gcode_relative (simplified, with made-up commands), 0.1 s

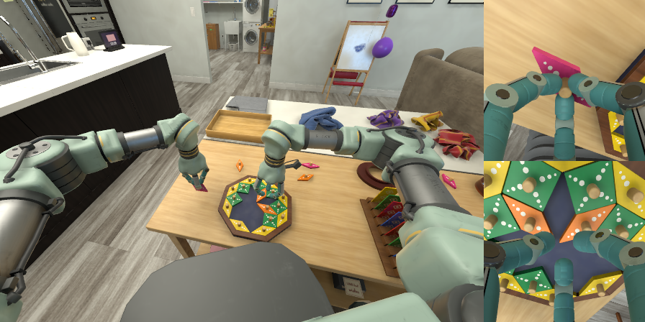R 448 -187 87, -2 3 -100, -90 44 3, 20, tips 0 -18 146, 16 9 146, -16 8 146. L 542 60 87, 0 0 -100, 58 -81 0, 7, tips 0 13 146, 10 -5 146, -10 -6 146. Base. Head -12 43. Camera 108 -18 587, 71 -15 -68, -21 -98 0

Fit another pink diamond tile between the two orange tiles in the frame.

T1 G91 G1 X12.5 Y-21.3 Z0.2 A-0.2 B0.1 C0.1 S19.6
T2 G91 G1 X-3.0 Y-15.8 Z1.8 A0.0 B0.1 C-3.6 S0.0
